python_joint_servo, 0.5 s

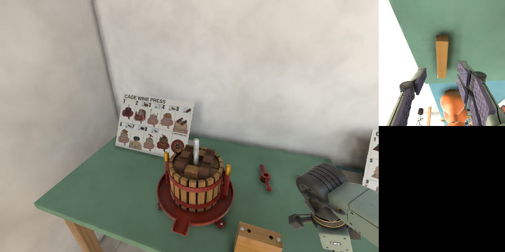R joints 89 105 -90 127 -97 99 -47, 561 -266 101, -4 -44 -90, 99 -10 0, 53. Torso joints 611. Base. Camera 242 27 615, 82 26 -51, 30 -95 0
arm.servo_j([1.552, 1.835, -1.576, 2.223, -1.695, 1.724, -0.815])
arm.gripper.move(0.053)
torso.move(0.611)
base.move(0.000, 0.000, 0.000)

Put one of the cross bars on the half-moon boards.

arm.servo_j([1.562, 1.774, -1.709, 2.215, -1.826, 1.647, -0.811])
arm.gripper.move(0.044)
